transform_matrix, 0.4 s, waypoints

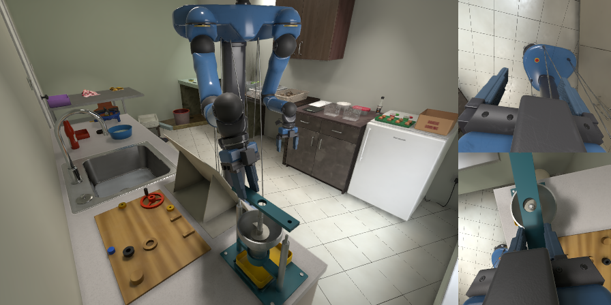R 762 -244 273, 34 13 -93, 37 -93 0, 35. L 227 206 77, 10 0 -99, 0 -100 0, 94. Base. Camera 1199 -422 634, -85 25 -46, 29 96 -2
right matrix: 0.865 0.373 0.336 0.762 0.349 -0.928 0.131 -0.244 0.360 0.004 -0.933 0.273; gripper: 0.035
left matrix: 0.995 0.000 0.100 0.227 0.000 -1.000 -0.004 0.206 0.100 0.004 -0.995 0.077; gripper: 0.094
base: 0.000 0.000 0.000

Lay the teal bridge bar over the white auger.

right matrix: 0.864 0.373 0.338 0.762 0.348 -0.928 0.132 -0.244 0.363 0.003 -0.932 0.243; gripper: 0.030
left matrix: 0.996 0.000 0.092 0.227 -0.001 -1.000 0.002 0.206 0.092 -0.002 -0.996 0.077
